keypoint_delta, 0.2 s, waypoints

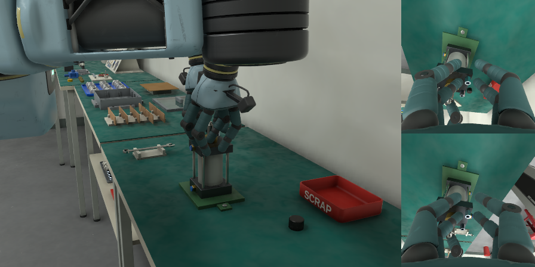R 14 230 694, -13 97 18, -81 0 -58, 20, tips 19 -18 131, 19 18 131, -19 17 131, -19 -17 131. L 22 230 794, 13 98 -18, 82 0 58, 19, tips 18 18 131, 19 -18 131, -19 -17 131, -19 17 131. Base. Camera 359, 0 29 96, 100 1 0

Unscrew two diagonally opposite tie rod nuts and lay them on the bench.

R479500493527501490522501527t500501500i500499500m500500500r500500500 L522501508477499471472499508t500500500i500501500m500500500r500500500
